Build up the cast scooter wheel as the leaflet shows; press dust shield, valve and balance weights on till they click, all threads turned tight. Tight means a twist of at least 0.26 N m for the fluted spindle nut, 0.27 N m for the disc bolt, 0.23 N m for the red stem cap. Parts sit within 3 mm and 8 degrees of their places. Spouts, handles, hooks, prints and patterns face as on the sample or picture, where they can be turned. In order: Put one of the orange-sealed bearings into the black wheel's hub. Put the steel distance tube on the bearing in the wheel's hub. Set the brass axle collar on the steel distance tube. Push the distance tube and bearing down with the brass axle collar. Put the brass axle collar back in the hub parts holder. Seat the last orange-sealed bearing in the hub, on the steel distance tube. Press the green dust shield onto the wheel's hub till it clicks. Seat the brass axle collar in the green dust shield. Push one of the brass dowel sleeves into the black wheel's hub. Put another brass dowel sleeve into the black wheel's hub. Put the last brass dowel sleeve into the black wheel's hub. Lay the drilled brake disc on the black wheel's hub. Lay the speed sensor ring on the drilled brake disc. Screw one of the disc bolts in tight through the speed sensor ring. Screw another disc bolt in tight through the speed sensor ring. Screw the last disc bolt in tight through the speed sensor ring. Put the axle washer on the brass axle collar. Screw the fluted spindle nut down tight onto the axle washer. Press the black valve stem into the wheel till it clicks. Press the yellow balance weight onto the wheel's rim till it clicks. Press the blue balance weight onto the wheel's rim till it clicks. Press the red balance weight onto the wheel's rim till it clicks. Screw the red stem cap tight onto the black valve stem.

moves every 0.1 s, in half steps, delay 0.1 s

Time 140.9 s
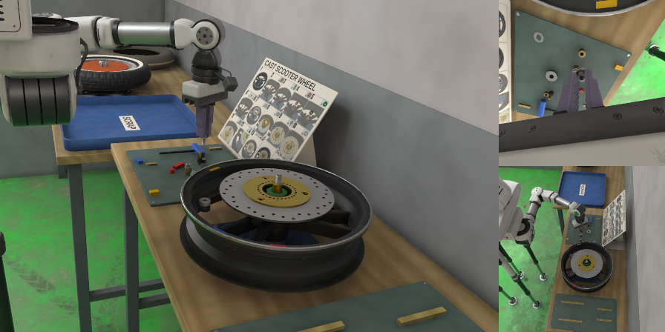C522 R485595514500600500450500413010e395547521

R555466446500428500500
R558484443500422500500
R559492441500420500500
R559494441500420500500
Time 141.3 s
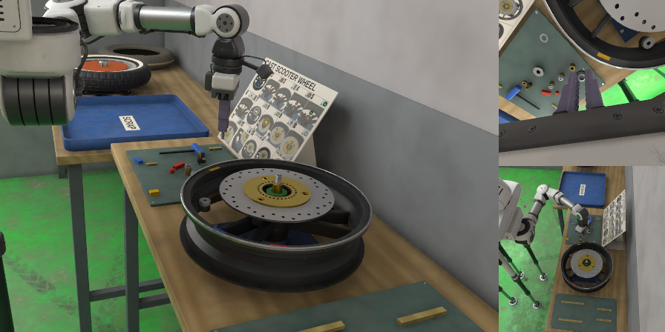C522 R497590501500600501505501400010e410538523

R556494442501420498500
R557492440501420498500
R559492441500420500500
R558494443498420499500
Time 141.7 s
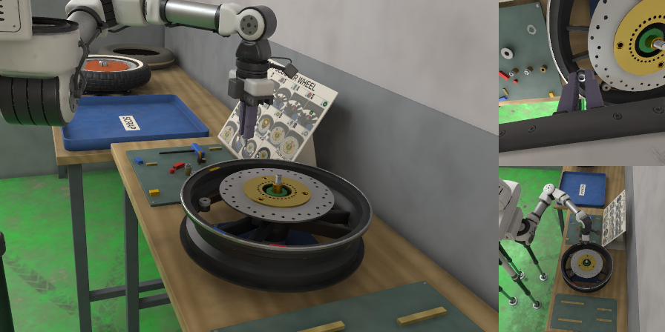C522 R510588488499600501561501421010e426530522

R558492443501420498500e571476482
R556492442501420498500e576502486
R559492441501420498500e577504484
R559492441500420500500e575492477
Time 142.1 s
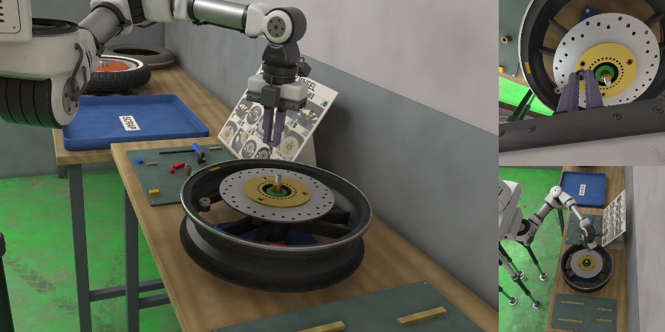C522 R523587476500600500595500469010e443527518

R559494441500422500500e578504476
R555500444501424498500e572508474
R547526454500436500500
R534548466500452500500
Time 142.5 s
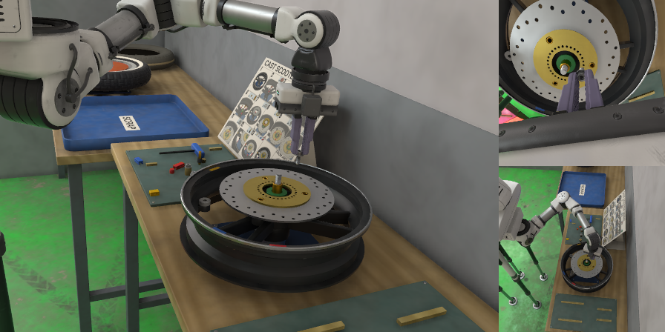C522 R535588464500600500597500523010e459528512

R517548483501474498500
R506534496
R501518498498498499500
hold
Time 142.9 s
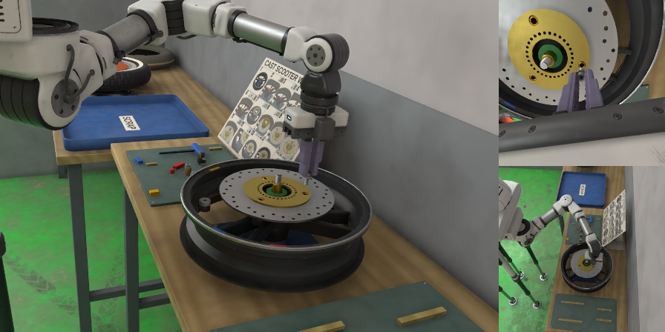C522 R538596461500600500594500535010e462530511

hold
hold
R499508502
R500518500500502500500
R500520500
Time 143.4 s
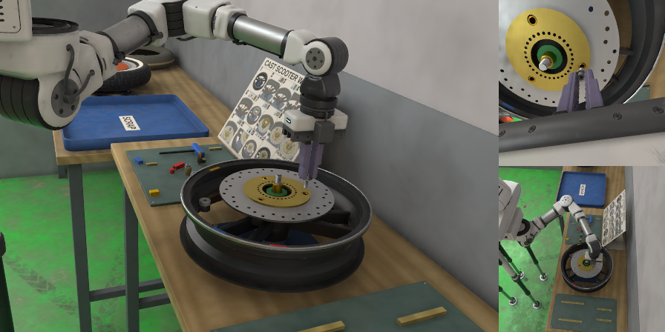C522 R538598462500600500594500534010e462531512

R500516500
R500518500
R500520500
R500518500
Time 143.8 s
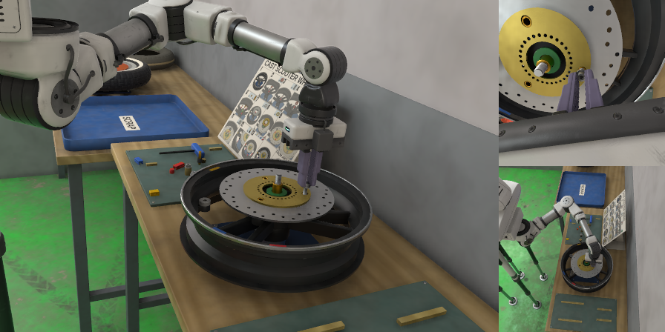C522 R538602462500600500594500534010e463533512

R500512500
R500506500
hold
hold
R500502500500542500500
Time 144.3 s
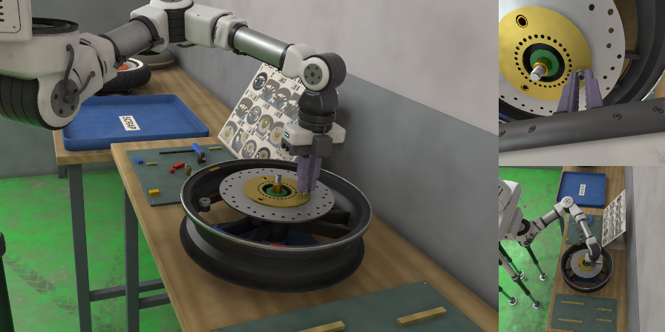C522 R538604461500600500594500534010e463534512

R500502500500586500500
R500502500501602498500
R500502500501604498500
R500502500500604500500
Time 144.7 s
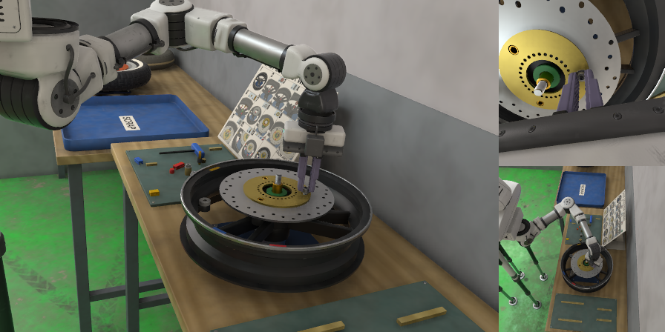C522 R538604461501600500597500475010e463537513

R500502500500604500500
R499502502500604500500
R499502502500604500500e500524504
R500502500500602500500
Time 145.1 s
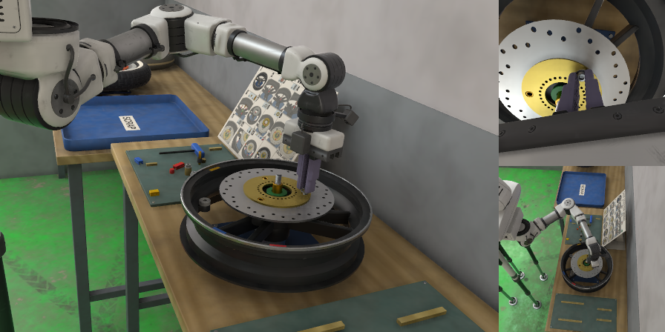C522 R537604461500600500551500414010e463541514

R500502500500602500500
R500502500500604500500
R499502502500604500500
R499502502500604500500
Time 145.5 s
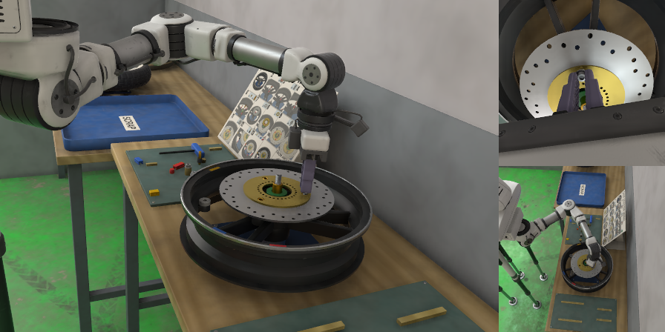C522 R537604462500600500476500403010e463544514

R500502500500604500500
R500502500500602500500
R502502501500602500500
R502502501500604500500
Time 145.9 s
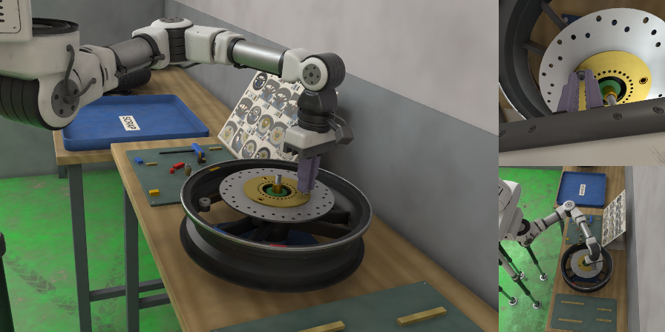C522 R537604462500600500415500447010e463546515

R502502501500604500500
R500502500500602500500
R500502500500602500500
R500502500500604500500
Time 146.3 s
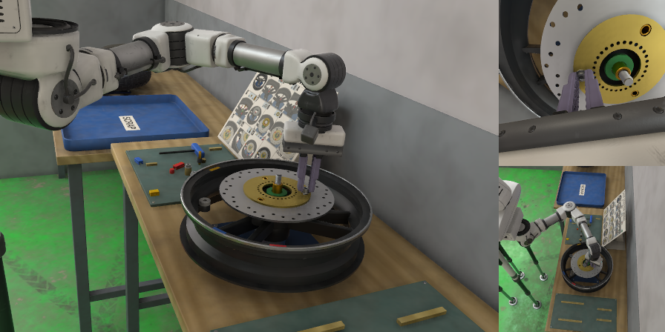C522 R538604462500600500402500522010e464548515

R502502501500604500500
R500502500500602500500
R500502500501602498500
R500502500500604500500
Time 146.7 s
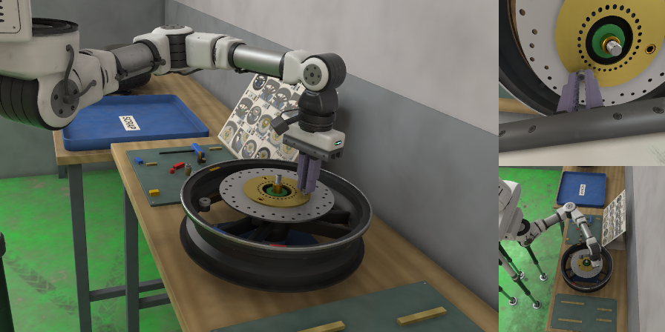C522 R538604462500600500446500584010e464550515

R500502500500604500500
R500502500500602500500
R500502500500596500511
R500502500500562500500
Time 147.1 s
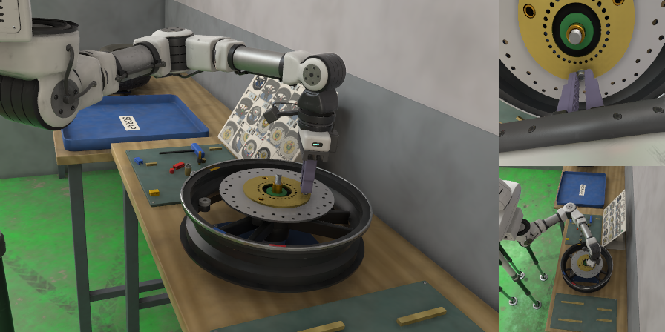C522 R538604462500600500520500598010e464551515

R500502500500524500500
hold
R500498500500488500500
R500498500500450500500e500500500
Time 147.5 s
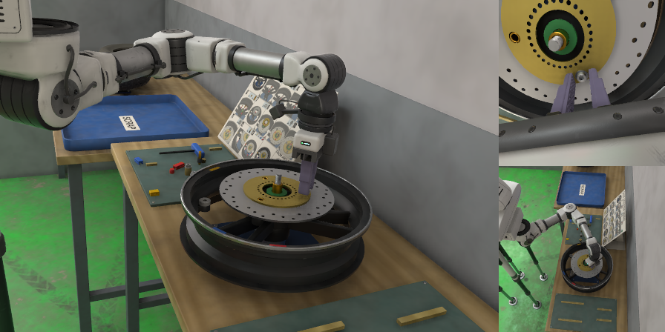C522 R538605462500600500538500593021e464551515

R502500501500414500500
R500500500500398500500
R500500500500394500500e500496500
R500500500500394500500
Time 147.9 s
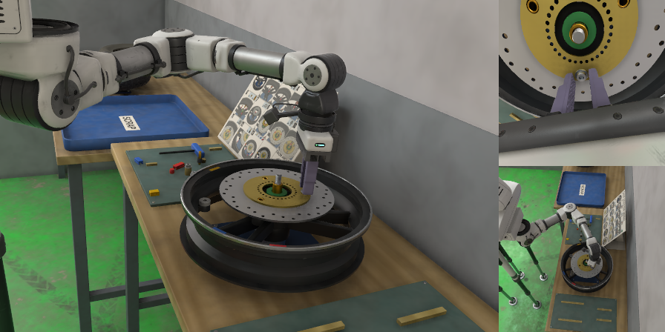C522 R538604462500600500475500597021e464551515

R500500500500394500500
R499500502500394500500
R499500502500394500500
R500500500500394500500
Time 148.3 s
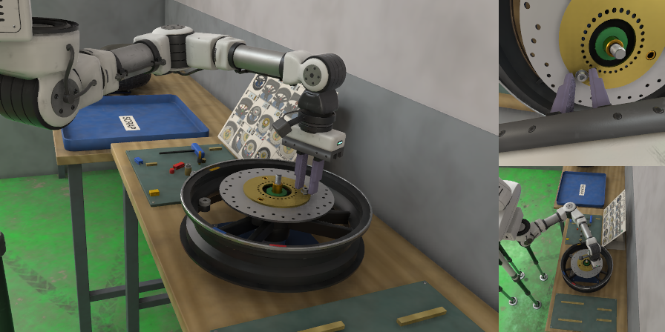C522 R538604462500600500413500550021e464548515

R500500500500396500500e500500500
R498500499500396500500
R498500499500394500500
R500500500500394500500
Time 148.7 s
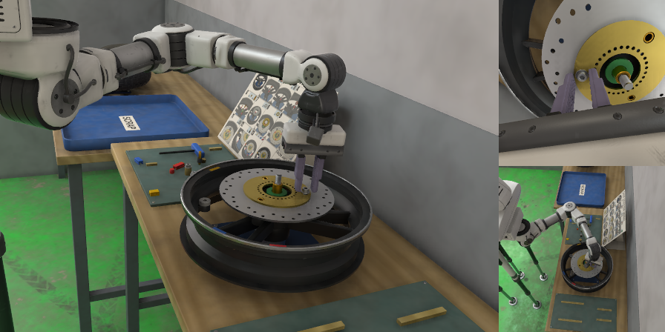C522 R537604462500600501404500473021e464547515

R500500500498394499500
R500500500500394500500
R500500500500394500500
R501500498500394500500
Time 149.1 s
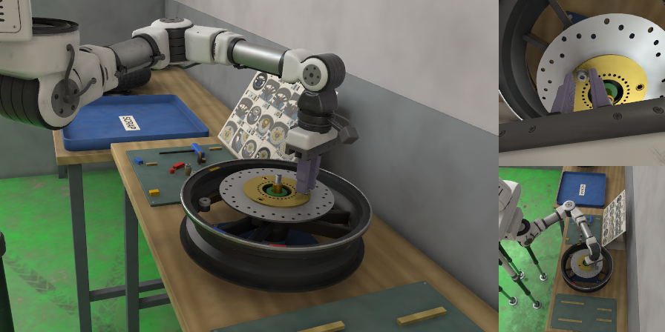C522 R537604462500600500444500417021e463545514

R498500499500394500500e498490499
R500500500500396500500
R500500500500396500500
R501500498500394500500
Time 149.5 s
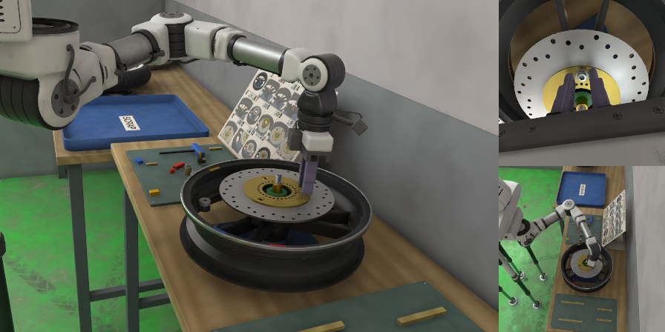C522 R537604462500600500529500404021e463542514

R500500500500394500500e498490499
R500500500500394500500
R500500500500394500500
R501500498500394500500
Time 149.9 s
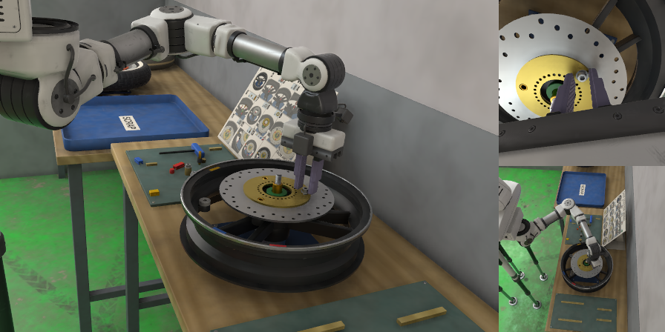C522 R537604462501600500589500455021e463538513

R500500500500402500479
R500500500500436500500
R500500500500474500500
hold
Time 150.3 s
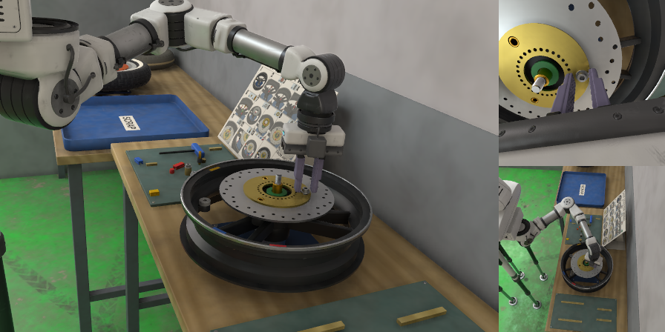C522 R538604461501600500599499511011e463535513

hold
hold
hold
R500500500500544500500
R500500500500590500500
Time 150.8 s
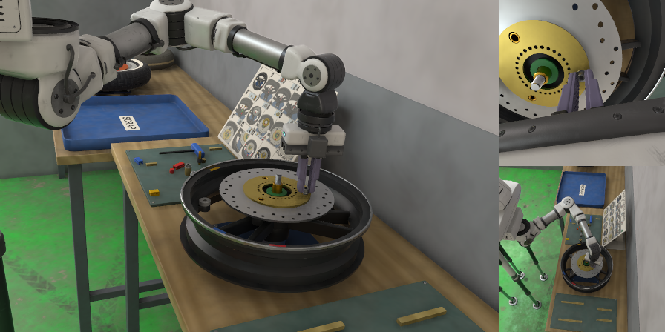C522 R538604461501600500600499508010e463536513

R500500500500606500500e503522503
R500500500500606500500
R500500500500606500500
R500500500500606500500
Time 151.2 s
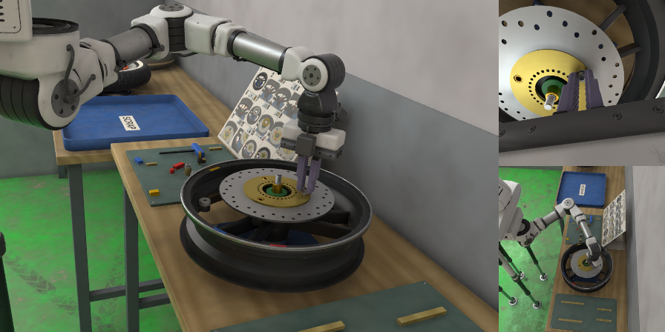C522 R537604461501600500576500435010e463540514

R500500500500606500500
R500500500500606500500
R499500502500606500500
R499500502500608500500
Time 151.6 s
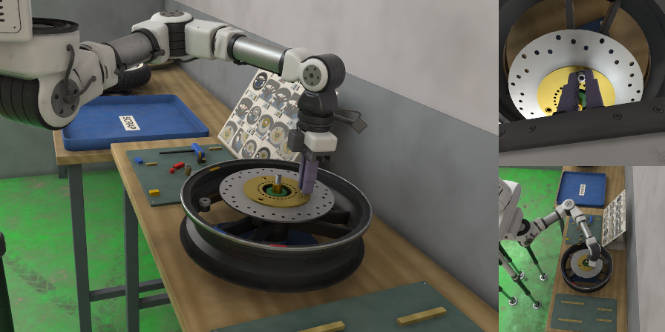C522 R537604462500600500506500400010e463543514

R500500500501608498500
R500500500501606498500
R500500500500606500500
R500500500500606500500
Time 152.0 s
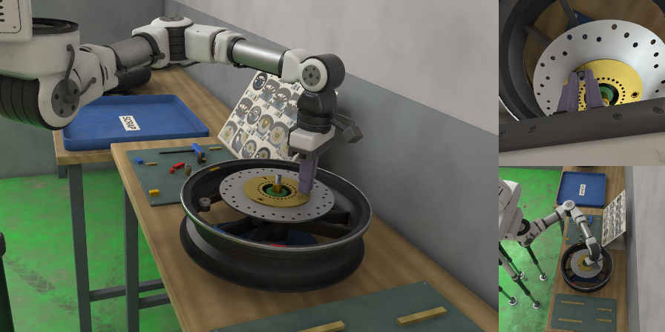C522 R537605462501600500440500420010e463545514

R500500500500606500500e504518500
R502500501500606500500
R502500501500606500500
R502500501500608500500
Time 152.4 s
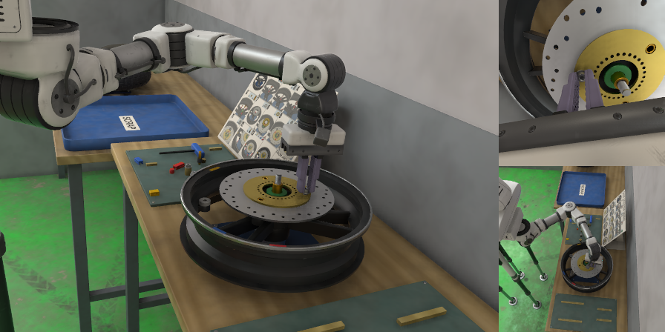C522 R537605462500600500400500497010e464549515

R502500501501608498500
R502500501501606498500
R502500501500606500500
R502500501500606500500
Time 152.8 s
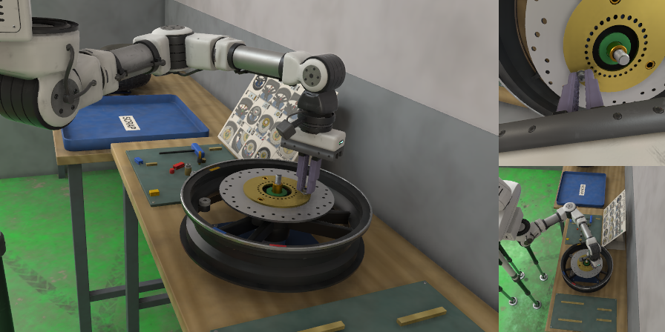C522 R538605462500600500429500570010e464550515

R502500501501606498500
R500500500501606498500
R500500500500606500500
R500500500500600500510
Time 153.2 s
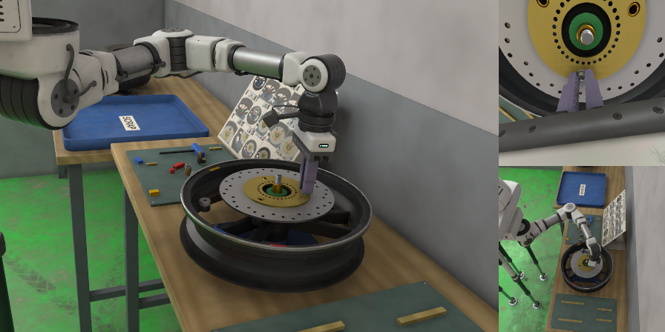C522 R538605462500600500501500600010e464551515

R500500500501564498500
R502500501500526500500
R502500501500504500500
R500500500500488500500
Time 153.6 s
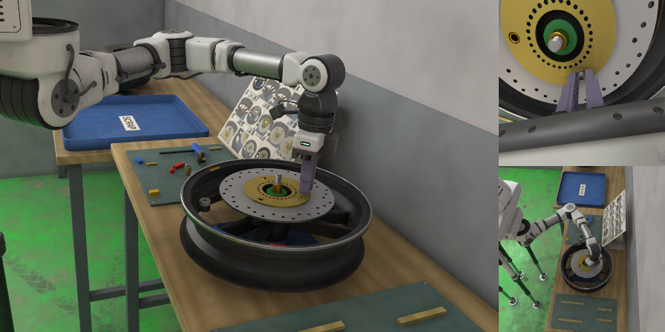C522 R538605462500600500540500592020e464552515

R498500499500450500500
R500500500500414500500e500500500
R500500500500398500500
R500500500500394500500
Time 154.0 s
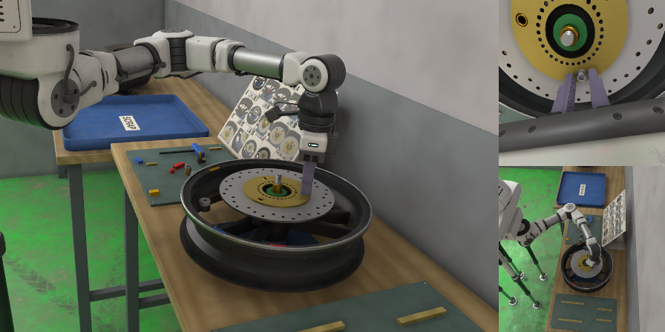C522 R538605462500600500496500600020e464551515

R499500502500394500500
R500500500500394500500
R500500500500394500500e500498500
R500500500500396500500
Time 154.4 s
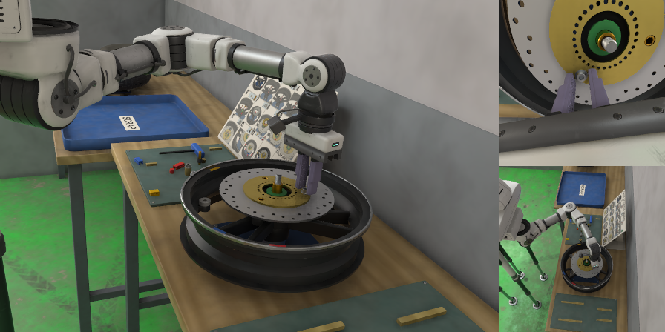C522 R538605462500600500425500567020e464550515

R500500500500396500500
R498500499500394500500
R498500499500394500500
R499500502498394499500
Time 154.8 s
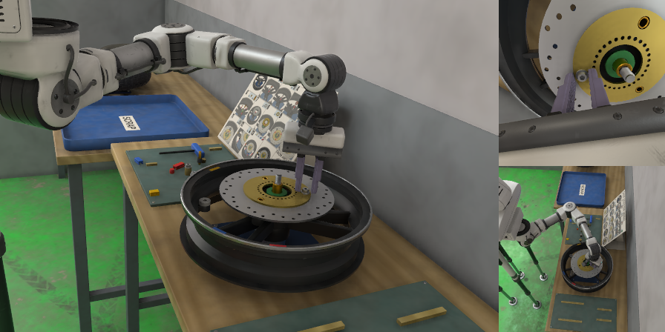C522 R537605462500600501400500493020e464548514

R500500500498394499500
R500500500500394500500e500498500
R500500500500394500500
R500500500500394500500
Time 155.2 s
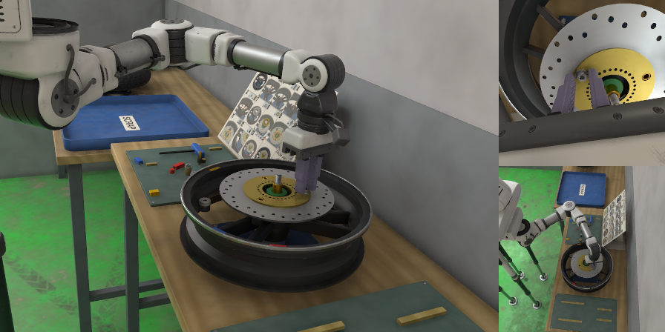C522 R537605462500600500428500431020e463547515

R498500499500394500500
R501500498500396500500
R501500498500396500500
R500500500500394500500
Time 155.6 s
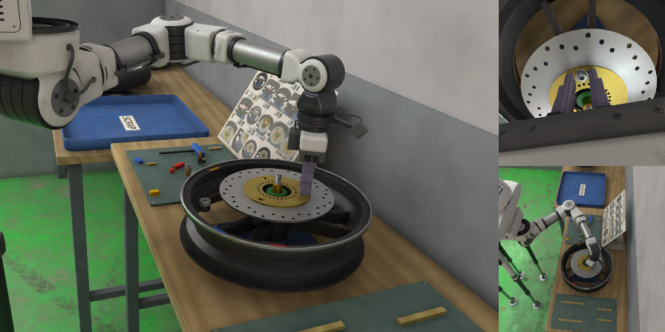C522 R537605462500600500509500400020e463543514

R500500500500394500500
R500500500500394500500e498490499
R500500500500394500500
R500500500500394500500
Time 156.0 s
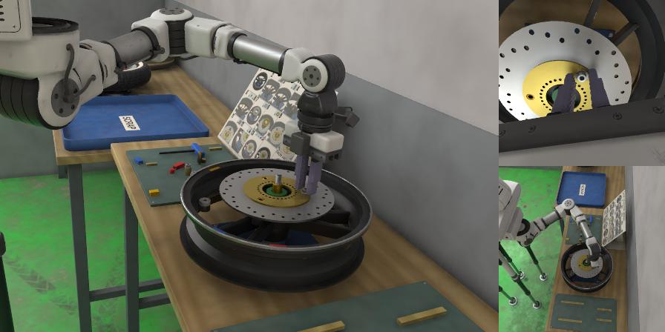C522 R537605461500600500578500437020e463540514

R500500500500394500500
R501500498500402500479
R500500500500436500500
R500500500500474500500
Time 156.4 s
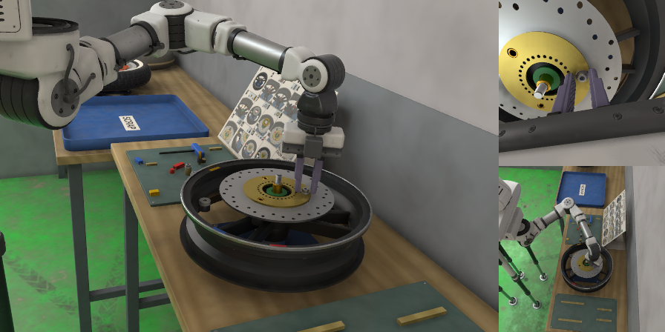C522 R538605461501600500600499506020e463536513

hold
hold
hold
hold
